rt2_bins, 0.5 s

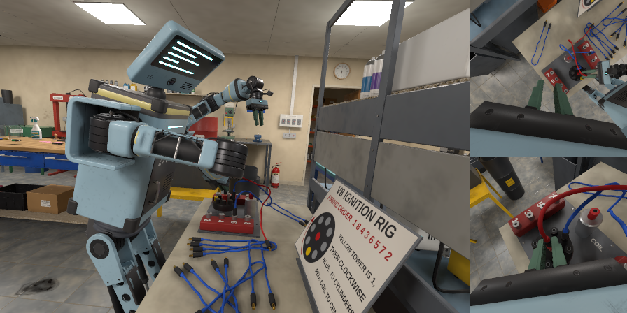R 302 165 133, 29 64 -71, 91 -41 0, 13. L 446 344 441, 17 -20 -96, -77 -64 0, 21. Base. Camera 417 -860 455, -7 98 -16, 100 8 5

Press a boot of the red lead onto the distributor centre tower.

0 128 128 115 128 128 128 254 128 128 128 128 128 128 206 128 128 128
